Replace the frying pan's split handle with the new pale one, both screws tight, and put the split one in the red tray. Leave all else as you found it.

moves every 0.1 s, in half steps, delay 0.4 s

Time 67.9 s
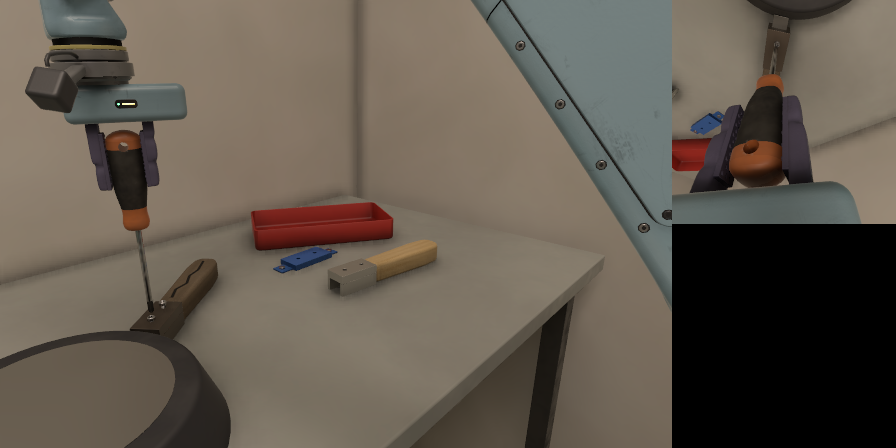C518 R439529361501600500404501474031e510471319

R502500518500610500500
R505500518500610500500
R508500515500606500500
R507500510500576500500
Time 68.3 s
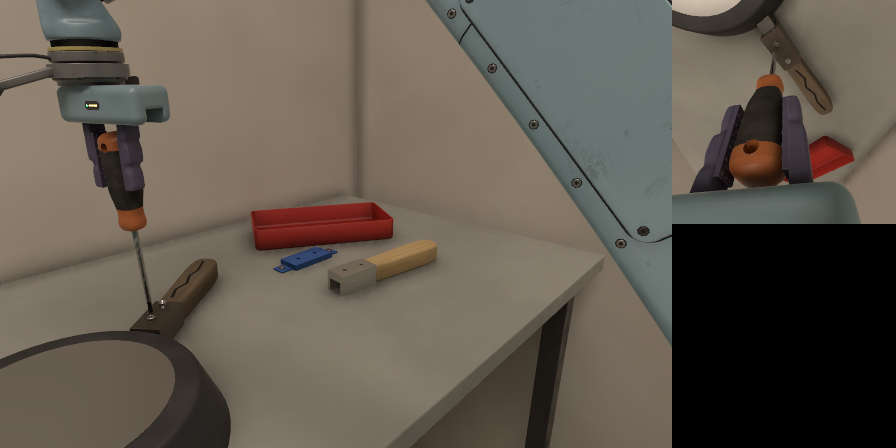C518 R437529364500600500415500553031e506473319

R504502504501536501500
R501508501
R500514500500498500500
R497510494499458499500
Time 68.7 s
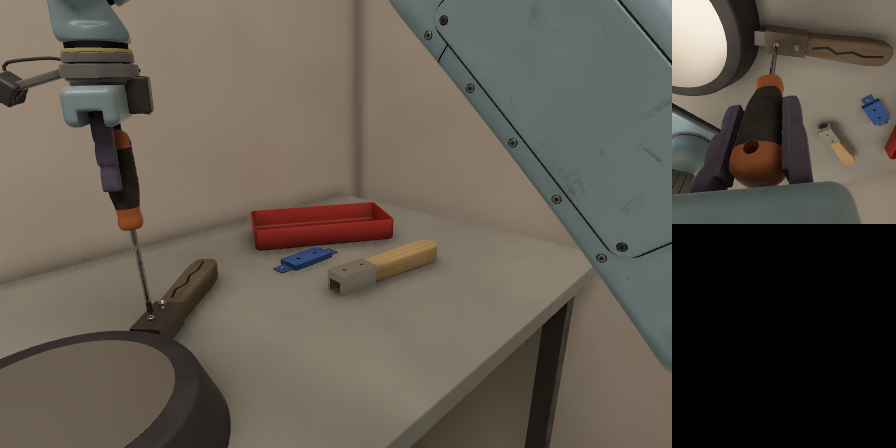C518 R438529368500600500481500598031e502474317

R493506487500414500500
R492504485500392500500
R495504485500388497500
R499504483500386497500
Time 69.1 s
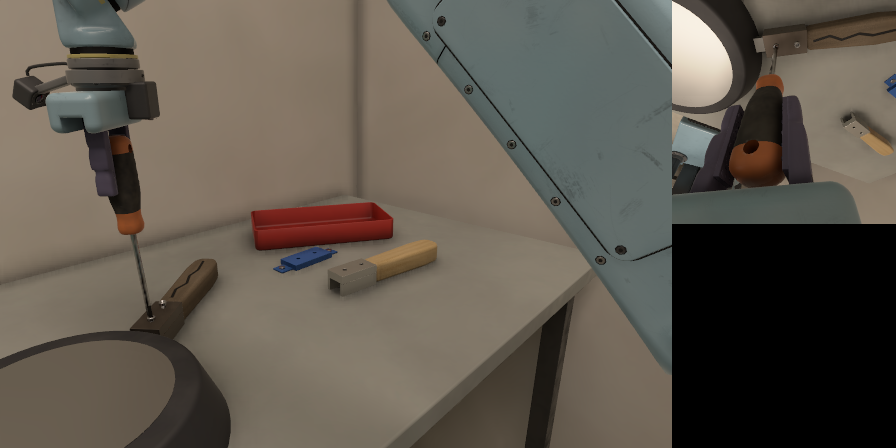C518 R439530368500600500496500600031e502474316

R504504481501386499500
R507504484501384499500
R510504487501384499500
R512504490501386499500
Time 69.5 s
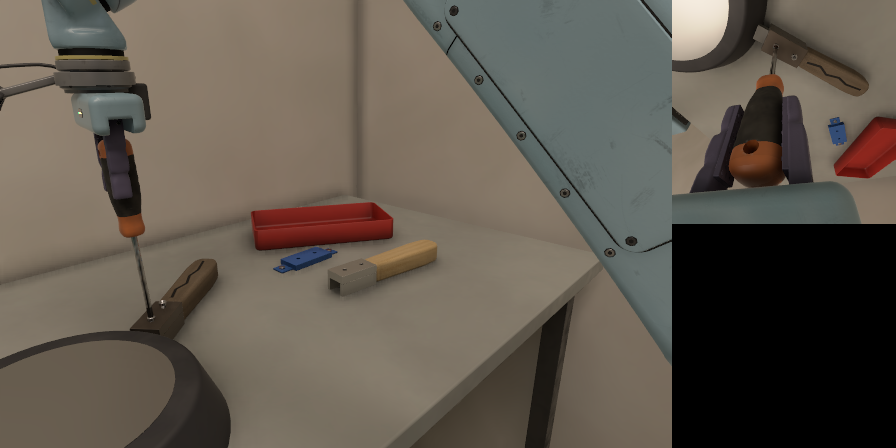C518 R437530365500600500431500573031e504473318

R515504492501388499500
R515504495501388499500e527492518
R517504499501392499500
R517504502500392500500
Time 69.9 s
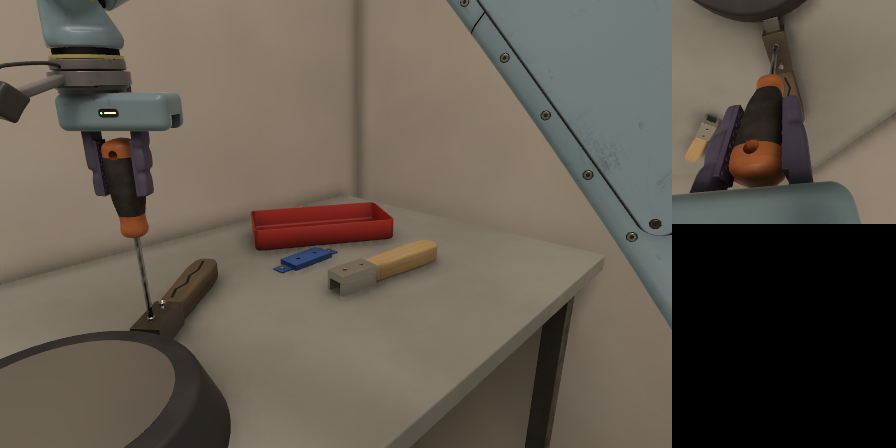C518 R439530361500600500400500497031e509471319

R517504505501392501500
R516504507501396501500
R513504510503394500500
R510504512501396499500
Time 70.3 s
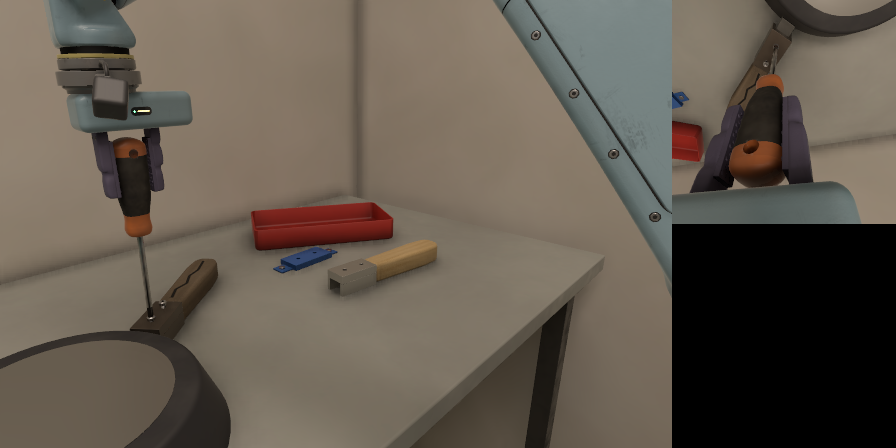C518 R442530360500600499433500426031e514469322

R508504515500396500500
R506504517500396500500
R502504518500394500500
R499504518500394500500
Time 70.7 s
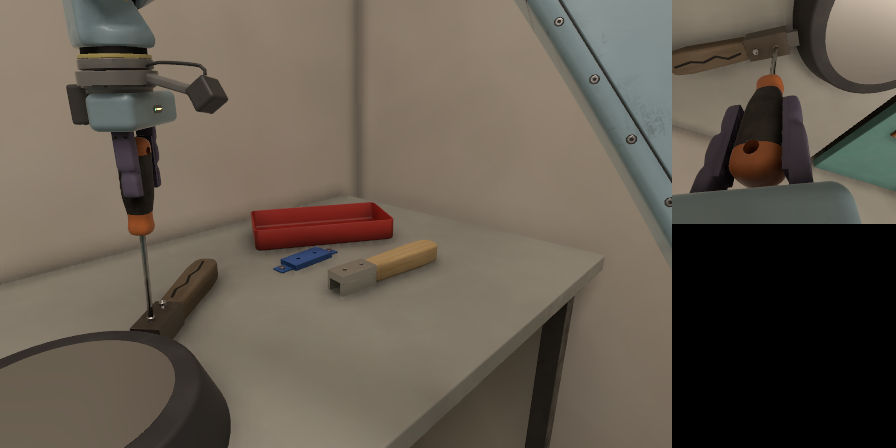C518 R446530361500600500505500400031e519468325

R496506519499396501500
R493506516499398501500
R489504514500398500500
R490504510500420500500
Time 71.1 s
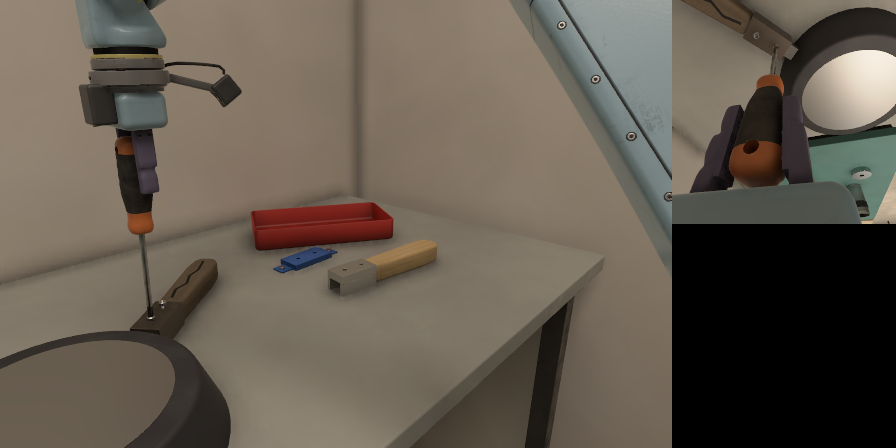C518 R447530364501600500574500432031e521470330

R496506504499462501500e502510518
hold
hold
hold
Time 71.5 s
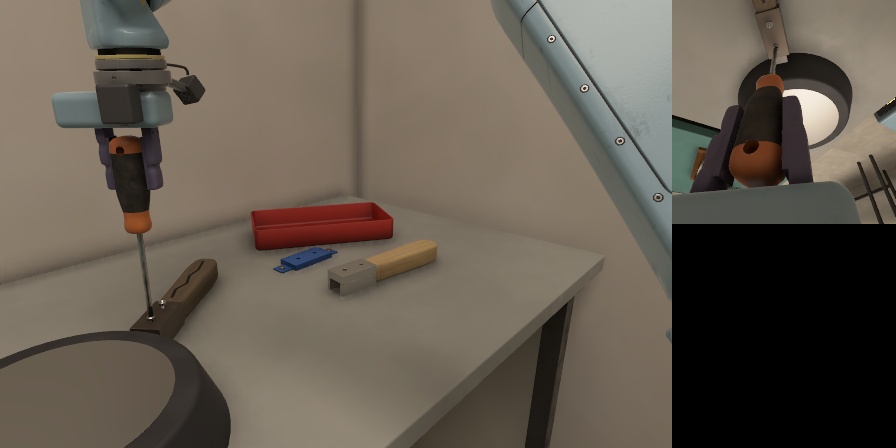C518 R446530368501600501600499502031e521473335

R500496500499504499500
R501488499499514499500
R504488493500546500500
R508494488501580501500
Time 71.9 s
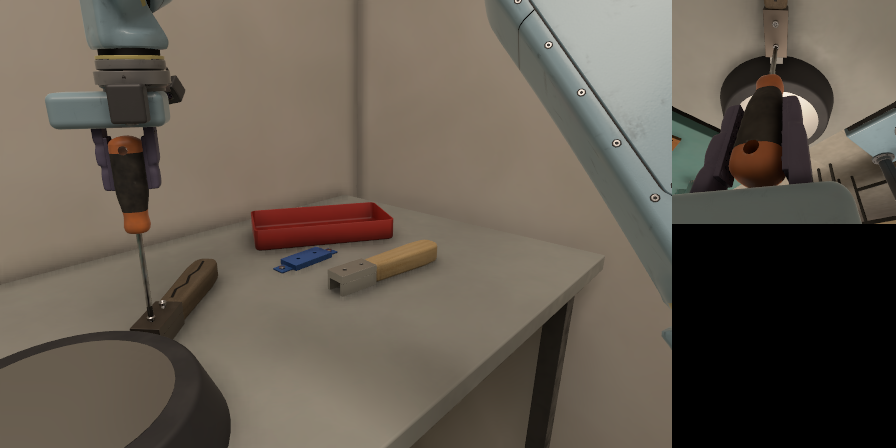C518 R446530369500600500598500518031e521474337

R508498486501598501500
R507500484500602500500
R502500483500600500500
R498500484501598501500
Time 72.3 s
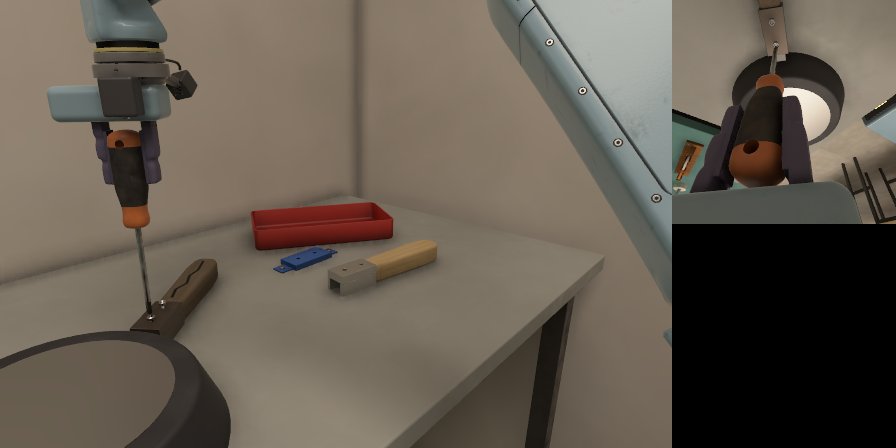C518 R446529368500600500600500494031e521473336

R495498485501600501500
R492498485499602501500
R490500485500602500500
R488500489500604500500
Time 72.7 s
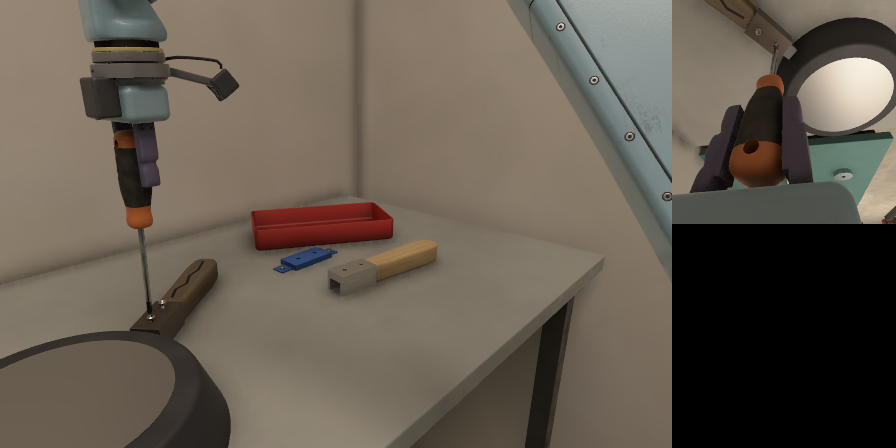C518 R447529364500600500569500427031e521470330

R484500491500606500500
R483500495500604500500
R483500498500602500500e483506492
R483498501501606501500
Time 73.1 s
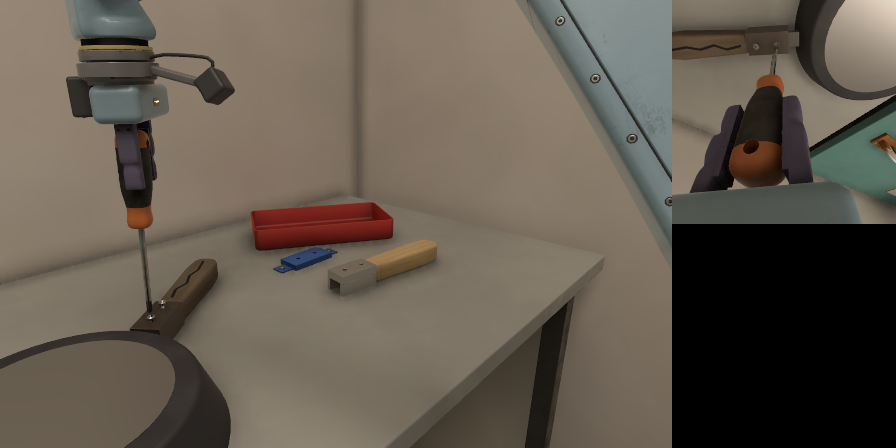C518 R445529361500600500500500400031e519468325

R485500505500608500500
R483500506500610500500
R486500512500608500500
R488498513501610501500
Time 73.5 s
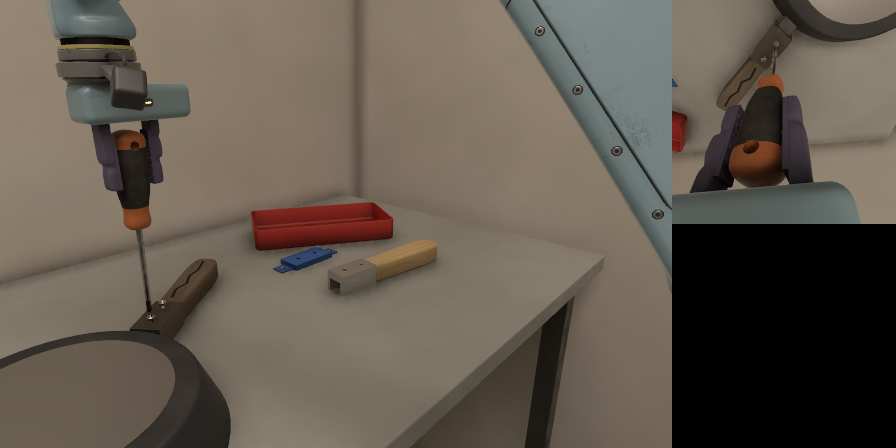C518 R442529360500600500429500430031e514469322

R491500516500612503500
R495500517499610501500
R499500518500610500500
R501500517500610500500
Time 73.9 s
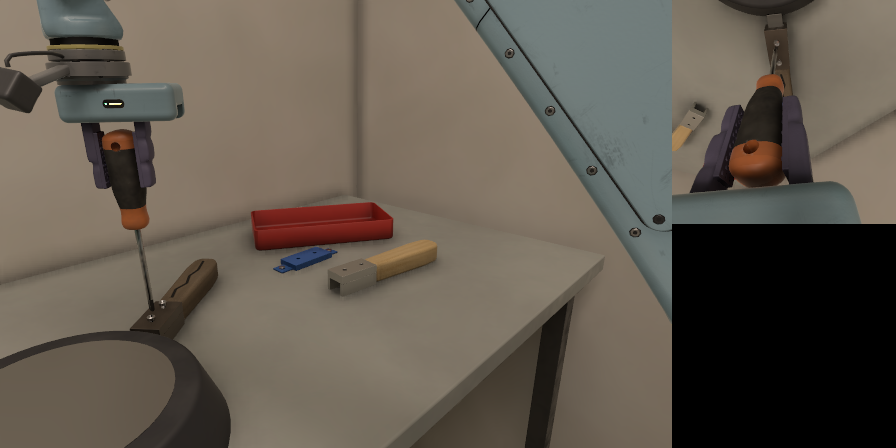C518 R438528362501600500400501505031e509471320

R506500517500610500500
R509500517500606500500
R507500510501574501500
R504502504501536501500
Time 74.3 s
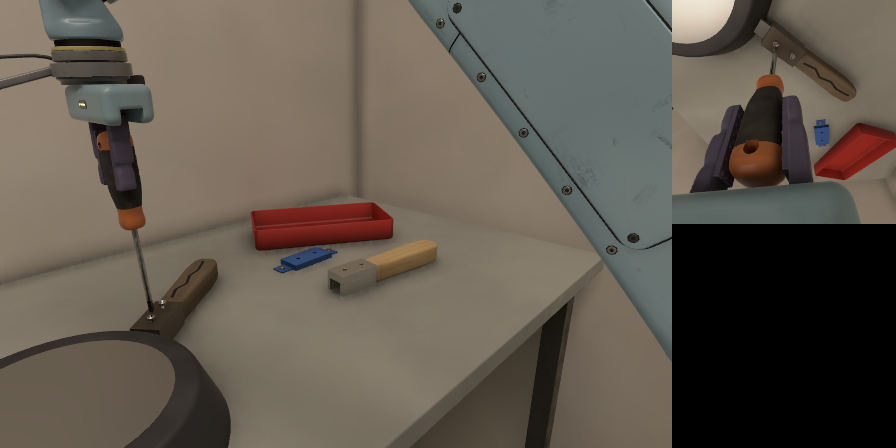C518 R437529365500600500436500577031e505473318

R501508501500512500500
R500514500500498500500
R497512494500458500500
R493504487500414500500
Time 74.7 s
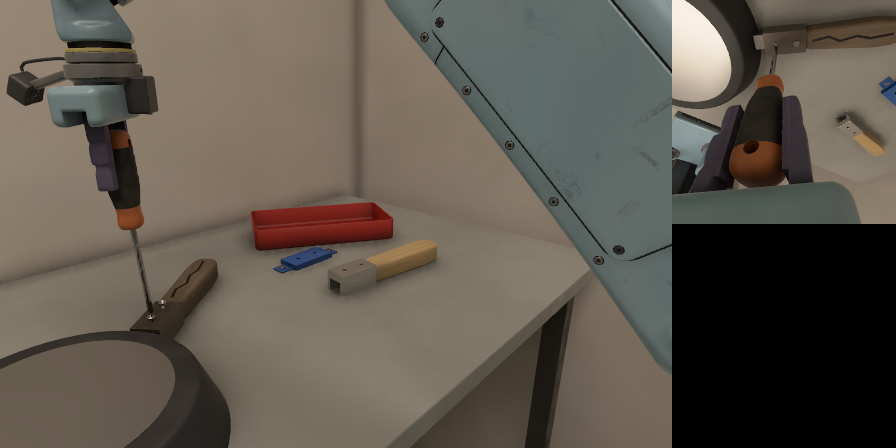C518 R439529368500600500494500600031e502474316

R492504485499392499500e513498518
R494504483500386497500e516496518
R499504483499384499500
R502504483500386497500
